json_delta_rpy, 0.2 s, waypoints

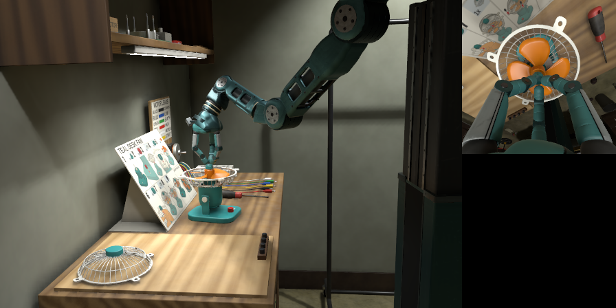R 463 -376 195, -1 0 -100, -96 -28 1, 9, tips 0 -13 153, 11 6 153, -10 6 152. Base. Camera 382 1102 495, 1 -98 -19, -100 0 -3

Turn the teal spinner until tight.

{"arm": {"position": {"x": 1.4, "y": -1.0, "z": 0.0}, "rotation": {"roll": 0.0, "pitch": 0.0, "yaw": 28.9}, "thumb": {"thumb_x": 0.0, "thumb_y": 0.8, "thumb_z": 0.3}, "index": {"index_x": 0.0, "index_y": 0.1, "index_z": -0.3}, "middle": {"middle_x": -0.3, "middle_y": 0.2, "middle_z": -0.1}}}
